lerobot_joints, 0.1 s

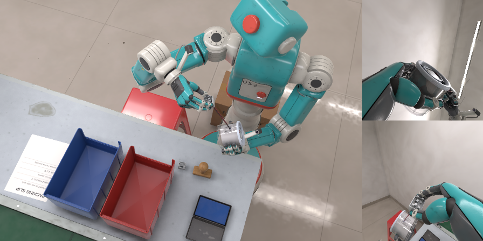R joints 82 44 -13 104 103 -81 57, 319 -104 467, -13 87 -47, 92 28 26, 18, tips 9 14 83, 16 43 83, 5 43 84, -6 28 37, -14 27 34. L joints 22 -2 -40 104 32 38 95, 321 -28 350, -11 -41 91, -92 -30 -25, 59, tips 11 4 82, 14 -66 82, 2 -65 83, -8 -65 81, -19 -69 67. Torso joints 328. Camera 759 -38 1228, -44 -13 -89, -33 94 3
{"right_j1.pos": 82.1, "right_j2.pos": 44.4, "right_j3.pos": -12.7, "right_j4.pos": 103.7, "right_j5.pos": 103.1, "right_j6.pos": -80.7, "right_j7.pos": 57.5, "right_grip.pos": 29, "right_thumb_x.pos": 8.7, "right_thumb_y.pos": 14.4, "right_thumb_z.pos": 82.8, "right_index_x.pos": 15.6, "right_index_y.pos": 42.7, "right_index_z.pos": 83.4, "right_middle_x.pos": 5.0, "right_middle_y.pos": 42.8, "right_middle_z.pos": 83.7, "right_ring_x.pos": -6.3, "right_ring_y.pos": 28.4, "right_ring_z.pos": 36.6, "right_little_x.pos": -14.3, "right_little_y.pos": 27.2, "right_little_z.pos": 33.8, "left_j1.pos": 22.4, "left_j2.pos": -1.5, "left_j3.pos": -40.1, "left_j4.pos": 103.7, "left_j5.pos": 31.8, "left_j6.pos": 38.0, "left_j7.pos": 94.8, "left_grip.pos": 93, "left_thumb_x.pos": 10.5, "left_thumb_y.pos": 3.7, "left_thumb_z.pos": 81.7, "left_index_x.pos": 13.6, "left_index_y.pos": -66.3, "left_index_z.pos": 81.8, "left_middle_x.pos": 2.2, "left_middle_y.pos": -64.6, "left_middle_z.pos": 83.2, "left_ring_x.pos": -8.4, "left_ring_y.pos": -64.8, "left_ring_z.pos": 81.0, "left_little_x.pos": -18.5, "left_little_y.pos": -68.9, "left_little_z.pos": 66.8, "t1.pos": 327.8}

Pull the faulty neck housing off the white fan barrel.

{"right_j1.pos": 82.2, "right_j2.pos": 44.4, "right_j3.pos": -12.6, "right_j4.pos": 103.5, "right_j5.pos": 103.2, "right_j6.pos": -80.8, "right_j7.pos": 57.4, "right_grip.pos": 6, "right_thumb_x.pos": 14.2, "right_thumb_y.pos": 42.9, "right_thumb_z.pos": 71.8, "right_index_x.pos": 13.7, "right_index_y.pos": 29.4, "right_index_z.pos": 78.5, "right_middle_x.pos": 3.8, "right_middle_y.pos": 28.9, "right_middle_z.pos": 76.8, "right_ring_x.pos": -6.3, "right_ring_y.pos": 28.5, "right_ring_z.pos": 36.3, "right_little_x.pos": -14.1, "right_little_y.pos": 27.2, "right_little_z.pos": 33.9, "left_j1.pos": 22.4, "left_j2.pos": -1.4, "left_j3.pos": -40.1, "left_j4.pos": 103.7, "left_j5.pos": 31.8, "left_j6.pos": 38.2, "left_j7.pos": 94.9, "left_grip.pos": 70, "left_thumb_x.pos": 12.5, "left_thumb_y.pos": -37.6, "left_thumb_z.pos": 75.7, "left_index_x.pos": 13.9, "left_index_y.pos": -47.4, "left_index_z.pos": 83.1, "left_middle_x.pos": 3.2, "left_middle_y.pos": -48.5, "left_middle_z.pos": 80.7, "left_ring_x.pos": -7.6, "left_ring_y.pos": -56.2, "left_ring_z.pos": 81.3, "left_little_x.pos": -18.5, "left_little_y.pos": -68.9, "left_little_z.pos": 66.8, "t1.pos": 327.8}
